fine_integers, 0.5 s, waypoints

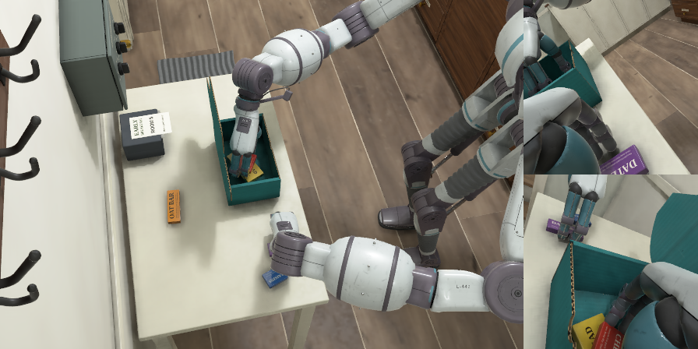R 686 102 42, 0 1 -100, 37 93 1, 54, tips 21 18 153, 30 92 155, 6 93 155. L 599 358 23, 0 -2 -100, -12 99 -2, 53, tips 21 -21 154, 30 -94 155, 6 -94 155. Base. Camera 713 953 1331, -4 -53 -85, -100 6 1
68624,10232,4215,-5883,-30807,-170,5432,2054,1806,15333,2980,9248,15467,578,9307,15483,59857,35804,2345,1864,-31340,270,5253,2148,-2137,15357,2993,-9444,15457,561,-9416,15459,0,0,0

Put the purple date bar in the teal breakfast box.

68640,10223,4547,-5889,-30834,-190,5899,2046,1484,15330,2983,9498,15470,573,9538,15483,59882,35855,1808,1870,-31346,273,3559,2138,-2909,15371,2989,-8451,15455,565,-8407,15458,-3,-16,0
